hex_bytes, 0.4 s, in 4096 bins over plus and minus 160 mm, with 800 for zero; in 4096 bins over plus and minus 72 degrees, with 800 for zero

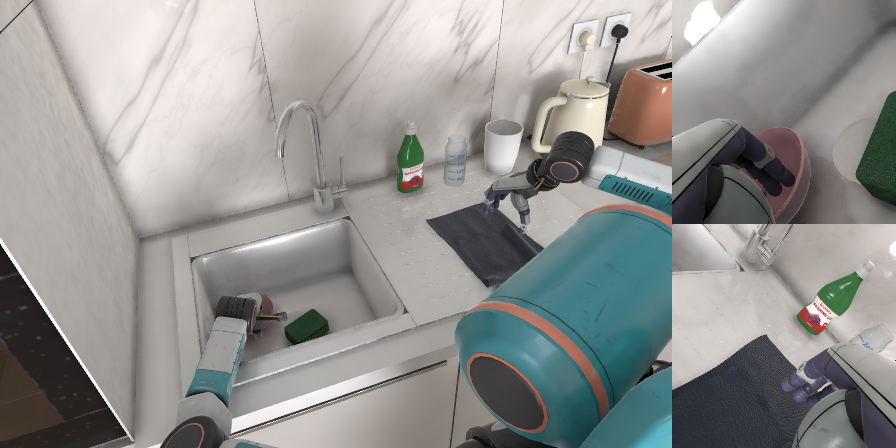R 314 649 837, 0 100 0, -55 0 84, 80, tips 15 0 122, 21 95 121, 4 95 123, -13 95 119, -28 94 102. L -265 873 770, -2 99 10, 15 11 -98, 33, tips 15 -24 122, 21 -71 123, 5 -71 122, -13 -72 119, -27 -74 108. Camera 1653, -5 60 80, 100 9 0

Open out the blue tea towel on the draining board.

80080080080080080022C8008008008008008008008008008008008008008008007FC7C85E1800800800A66800800800800800800800800800800800800800800800
